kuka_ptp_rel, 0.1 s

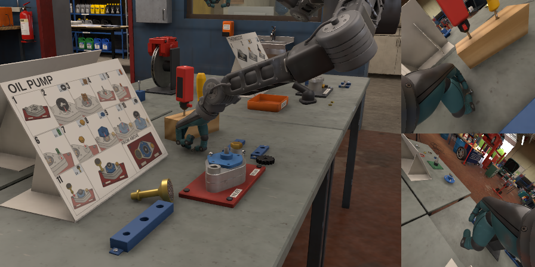R joints -1 72 28 126 72 -89 25, 441 -417 388, 1 -1 -100, 100 2 1, 13, tips 17 27 107, 17 67 108, 6 43 74, -10 41 66. L joints 33 62 -67 101 51 -31 12, 490 266 -2, 0 0 -100, -84 54 0, 8, tips 17 -31 106, 18 -63 108, 7 -44 74, -10 -40 66. Torso joints 430. Base. Camera 397 1468 417, 6 -96 -29, -100 -6 1

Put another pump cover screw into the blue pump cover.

L: PTP_REL {A1 -0.03, A2 -0.03, A3 -0.01, A4 -0.08, A5 0.01, A6 0.06, A7 -0.05}
L: GRIP(7.5)
